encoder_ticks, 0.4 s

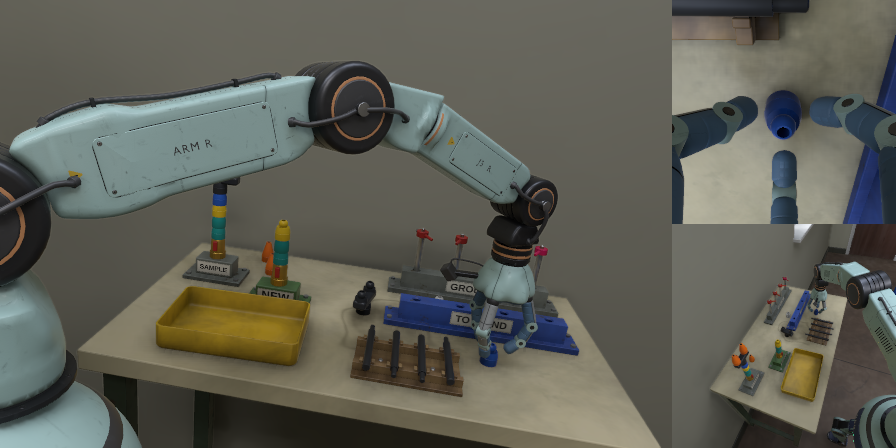R joints 56 64 49 5 63 -27, 375 -571 39, 1 -1 -100, 86 -52 1, 40, tips 0 -28 147, 24 14 147, -24 14 147. Torso joints 304. Base. Camera -429 -356 469, 95 8 -31, 11 -99 10
2682,2780,2601,2110,2765,1743,40,0,-28,147,24,14,147,-24,14,147,304,0,0,2048

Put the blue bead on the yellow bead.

2681,2794,2600,2111,2751,1743,22,0,-19,146,15,9,145,-17,9,146,304,0,0,2048
